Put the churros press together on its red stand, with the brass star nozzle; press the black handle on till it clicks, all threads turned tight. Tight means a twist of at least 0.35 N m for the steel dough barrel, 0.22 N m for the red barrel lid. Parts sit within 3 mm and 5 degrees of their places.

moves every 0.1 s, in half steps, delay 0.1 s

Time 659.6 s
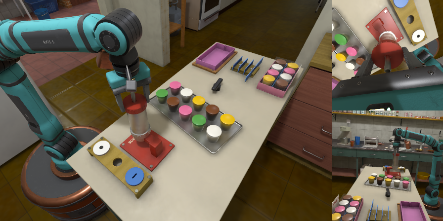C546 R472603358500600500407500462073

R498500502500642500500
R498500500500642500500
R498500500500642500500
R498500501500642500500
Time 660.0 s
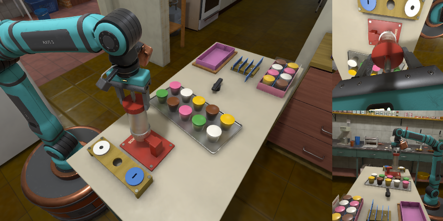C546 R472603358500600500410500543073

R498500501500642500500
R499500502500640500500
R497500501500640500500
R498500501500642500500
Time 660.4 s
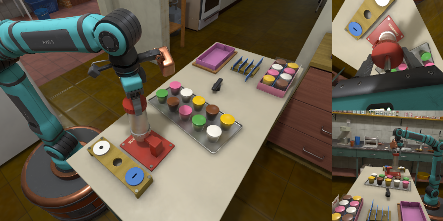C546 R472603358500600500472500596073

R498500500500642500500
R498500500500642500500
R498500501500642500500
R498500501500642500500
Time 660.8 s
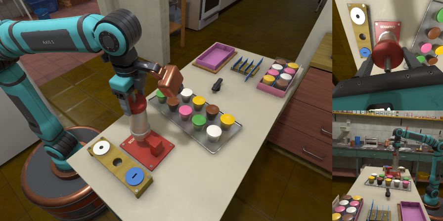C546 R472603358500600500552500585073

R497500500500642500500
R497500501500640500500
R497500501499640502500
R498500500500640502500
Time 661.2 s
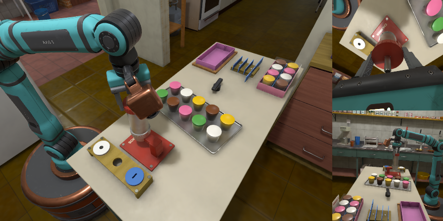C546 R472603358500600500598500519073

R498500500500642500500
R498500500500642500500
R498500501500642500500
R497500500500642503500
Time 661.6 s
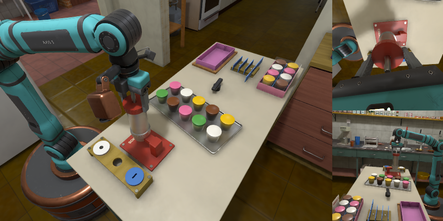C546 R472603358500600500586500449073

R497500500500638503500
R497500501500622500500
R497500501500600500500
R498498502500564500500
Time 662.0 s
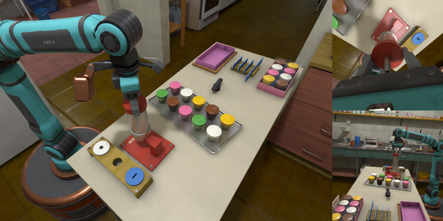C546 R472603358500600500512500401073

hold
R498498500
hold
hold
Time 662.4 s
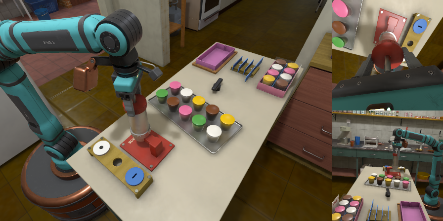C546 R472603358500600500484500401073

R498498500500472500512
R498498500500440500500
R498498500500402500500
R498496500500380500500
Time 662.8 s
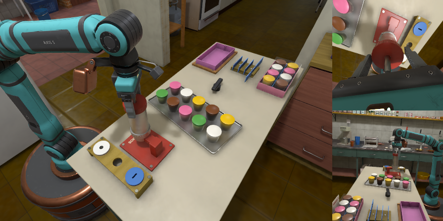C546 R472603358500600500497500400085

R498496502500366500500
R497498501500360500500
R497498501500358500500
R497498500500358500500
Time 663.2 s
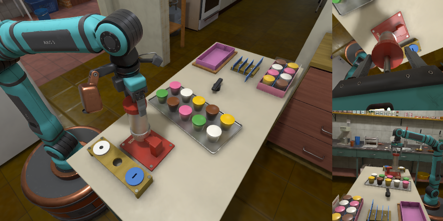C546 R472603358499600500565500424085

R497498500499358498500
R498498501499358498500
R496498501500358498500
R498496502500358500500
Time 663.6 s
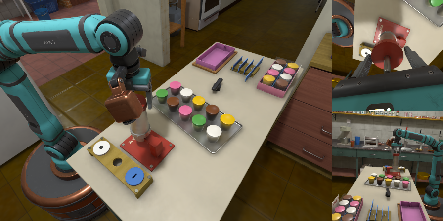C546 R472603358500600499600500498085

R498498502500358500500
R497498501500358500500
R497498501501360498500
R497496500501360499500
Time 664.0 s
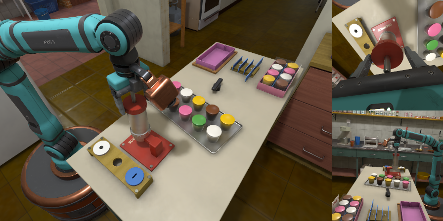C546 R473603358500600499569501573085

R497498499502360499500
R498498501500358500500
R498498500500358500500
R498498502500358500500
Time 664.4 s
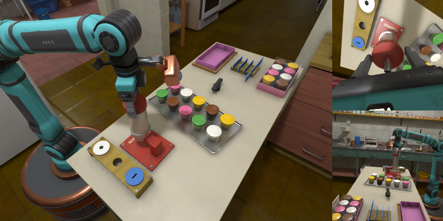C546 R472603358500600500493500600085

R498498501502358501500
R497498501502358501500
R498498499500358500500
R497498500500360500500
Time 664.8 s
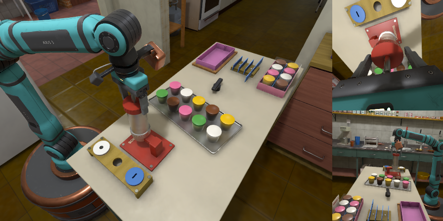C546 R472603358500600500421500561085

R498498501500360500500
R498498500500358500500
R498498500500358500500
R498498500500362500500
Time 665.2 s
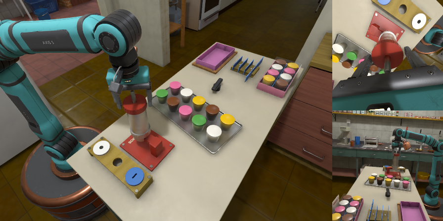C546 R472603358500600500401500483085

R497496501499378502500
R499498502499398502500
R499498501499436501500
R498498501500468500500
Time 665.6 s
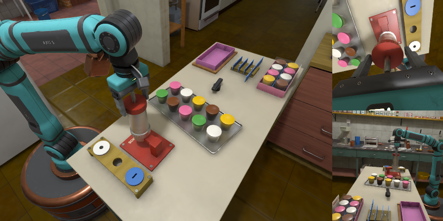C546 R472603358500600500439500421085

hold
hold
hold
R497498499500500500486
hold
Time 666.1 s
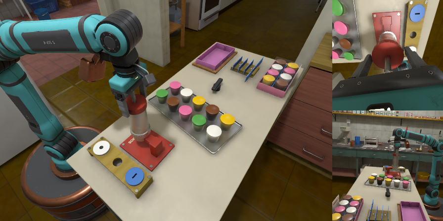C546 R472603358500600500451500413085

hold
hold
R498498501500506500500
R498498501500530500500
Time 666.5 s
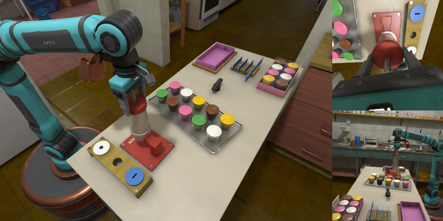C546 R472603358499600500451500413072

R498498501500560500500
R498498501500594500500
R498498501500620500500
R497498500500634500500
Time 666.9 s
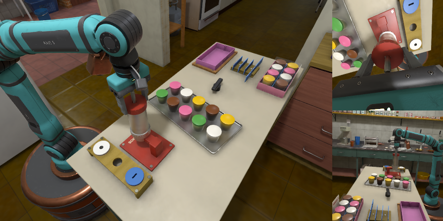C546 R472603358500600501423500437073

R497498501500640500500
R497498501500642500500
R498498502500642500500
R498498502500642500500
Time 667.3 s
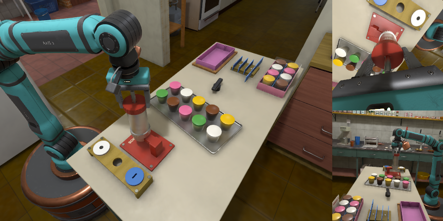C546 R472603358500600501401500513073

R498498500500642500500
R498498501500642500500
R498498501500642500500
R499498502500642500500
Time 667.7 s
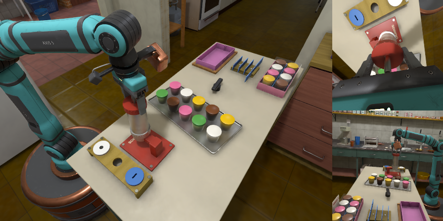C546 R472603358501600500444500583073

R497498501500642500500
R498498501500640500500
R498498500500640500500
R498498500500640500500
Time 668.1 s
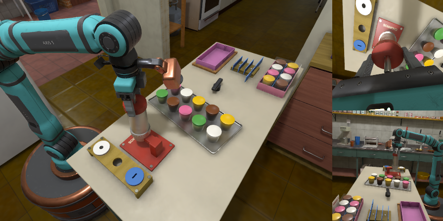C546 R472604358500600500513500599073

R498498501500642500500
R498498501500642500500
R499498501500642500500
R497498500500642500500
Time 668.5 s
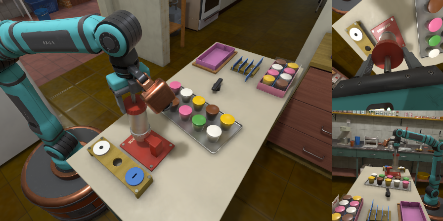C546 R472604358500600500588500548073

R498498499500642500500
R498498500500642500500
R498498500500640500500
R498498500500640500500
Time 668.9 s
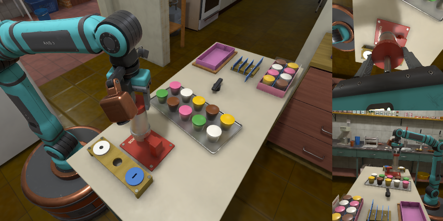C546 R472604358500600500595500467073

R498498501500640500500
R497498500500642500500
R497498500500640500500
R497498501500624500500
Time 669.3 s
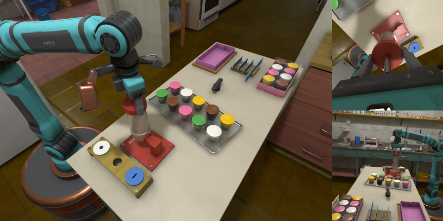C546 R472604358500600500540500408073

R497498501500602500500
R498498500500564500500
R498498500500532500500
hold
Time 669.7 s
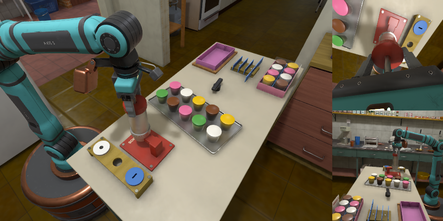C546 R472604358500600500485500401073

hold
hold
R498498500500472500512
R496498501500440500500
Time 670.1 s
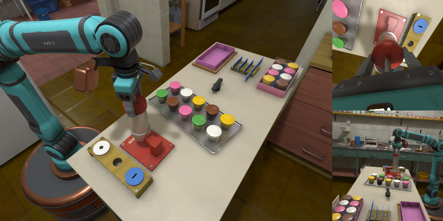C546 R472604358500600500483500401075

R496498501500402500500
R496496502500378500500
R498496502500364500500
R499498502500360500500
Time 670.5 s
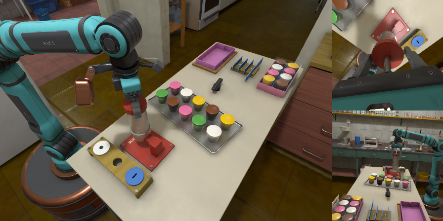C546 R472604358500600500539500408085

R498498499500358500500
R497498500500358500500
R497498500499358498500
R498498501499358498500
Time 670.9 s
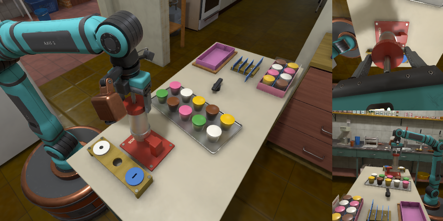C546 R472604358499600500594501467085

R498498500500358498500
R498498500500358500500
R498498502500360500500
R497498501501360498500
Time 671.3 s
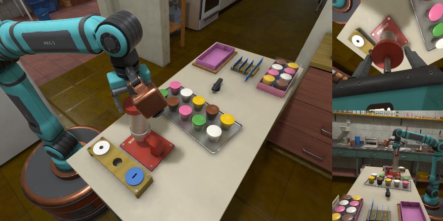C546 R472604358500600499588501548085

R497498501501360498500
R497496500501358499500
R498498501500358500500
R498498501500358500500
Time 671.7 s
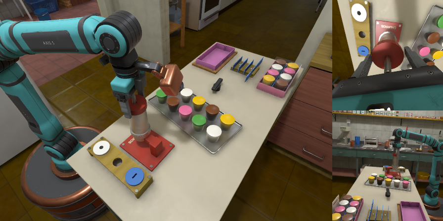C546 R472604358500600500524500597085

R498498500500358500500
R498496500502358500500
R498498499502358501500
R497498501502358501500
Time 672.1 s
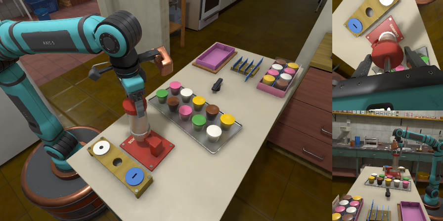C546 R472604358500600500444500583085

R497498500500360500500
R498498501500360500500
R498498501500360500500
R498498501500358500500
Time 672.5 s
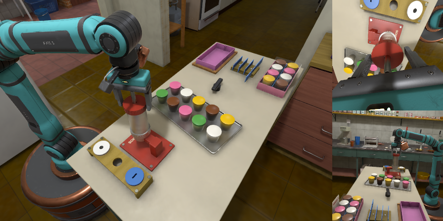C546 R472604358500600500401500515085

R498498500500358500500
R498498502500360500500
R497498501500376500500
R497498501499398502500
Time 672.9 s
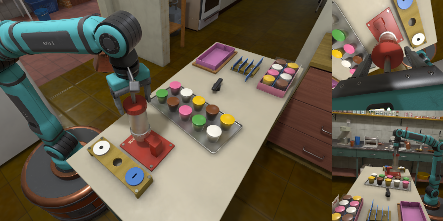C546 R472604358500600500422500437085

R497496500499436501500
hold
R498498501500490500500
hold
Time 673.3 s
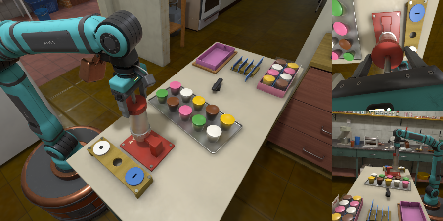C546 R472604358500600500451500413085

hold
hold
R498498501500502500486
hold
hold
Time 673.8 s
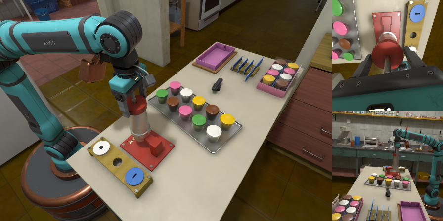C546 R472604358500600500451500413074

hold
R498498501500514500500
R498498501500538500500
R498498501500574500500
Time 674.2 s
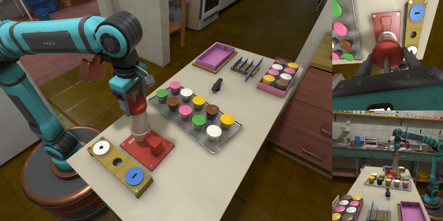C546 R472604358500600500447500415073

R498498501500606500500
R498498501500628500500
R497498500500638500500
R497498501500642500500
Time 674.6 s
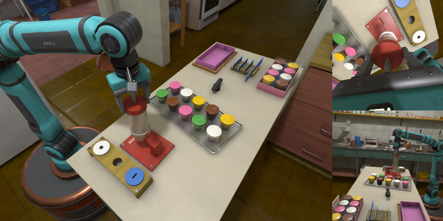C546 R472604358500600500408500461073

R497498501500642500500
R498498500500642500500
R498498500500640500500
R498498501500642500500
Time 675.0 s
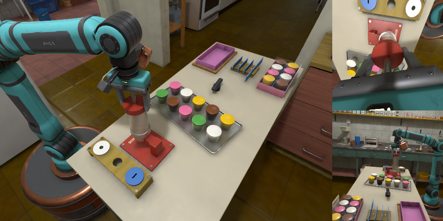C546 R472604358500600500409500542073

R498498501500642500500
R499498501500642500500
R497498500500640500500
R497498501500640500500
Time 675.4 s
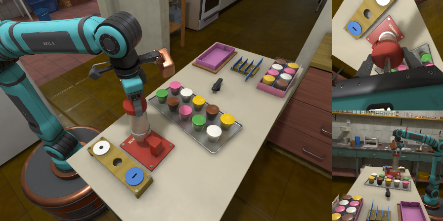C546 R472604358500600500470500595073

R498498502500642500500
R498498500500642500500
R498498500500642500500
R498498501500642500500
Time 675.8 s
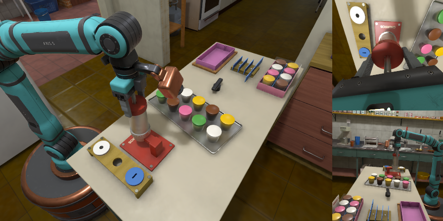C546 R472604358500600500550500586073

R498498501500642500500
R497498500500640500500
R497498501500640500500
R497498501500640500500
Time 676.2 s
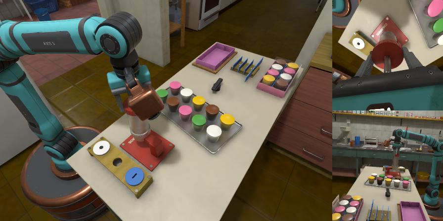C546 R472604358500600500598500521073

R498498500500642500500
R498498500500642500500
R498498501500642500500
R498498501500642500500
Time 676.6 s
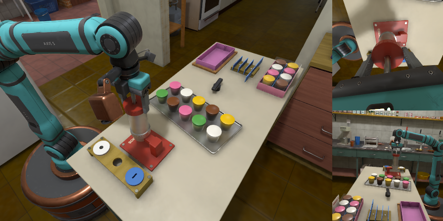C546 R472605358500600500581500442073

R497498500500642500500
R497498500500628500500
R497498501500602500500
R498498501500572500500
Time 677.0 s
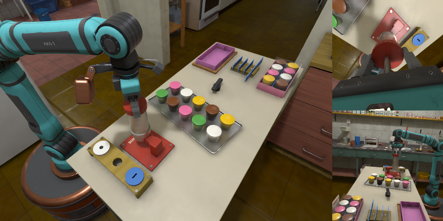C546 R472605358500600500515500401073

R498498502500552500500
R498498500500534500500
hold
hold
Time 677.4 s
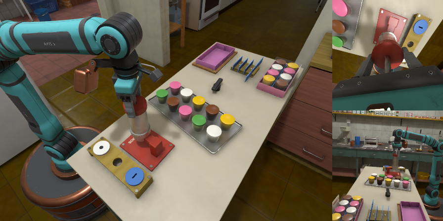C546 R472605358500600500484500401073

hold
hold
R498498500500456500512
R498498500500412500500
R498498500500374500500
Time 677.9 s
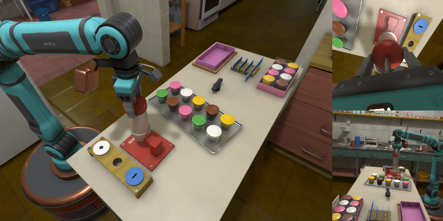C546 R472605358500600500483500401073

R498496502500364500500
R498496502500360500500
R497498501500358500500
R497498500500358500500
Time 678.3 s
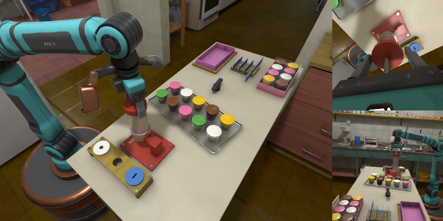C546 R472605358500600500559500419085

R497498500499358499500
R497498502499358498500
R496498501499358498500
R498498500500358500500
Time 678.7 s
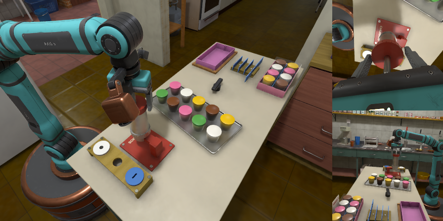C546 R472605358500600500599500490085

R498498500500358500500
R498498499500360500500
R497496501501360498500
R497496500501360499500
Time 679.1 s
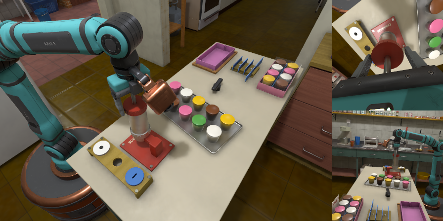C546 R472605358500600499574501567085

R498498501502358499500
R498498501500358500500
R498498500500358500500
R498498500500358500500
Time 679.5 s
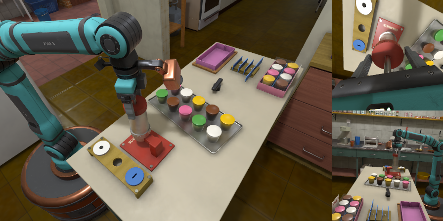C546 R472605358500600500501500600085

R498498502502358500500
R497498501502358501500
R497498500502360501500
R497498500500360500500
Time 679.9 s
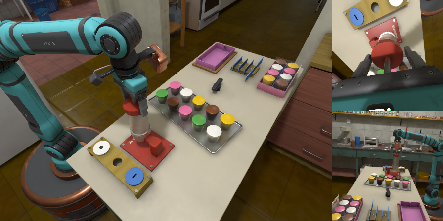C546 R472605358500600500426500567085

R498498501500360500500
R498498501500360500500
R498498500500370500500
R498498500500408500500
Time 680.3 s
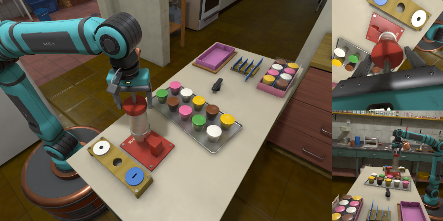C546 R472605358500600500400500491085

hold
hold
hold
hold
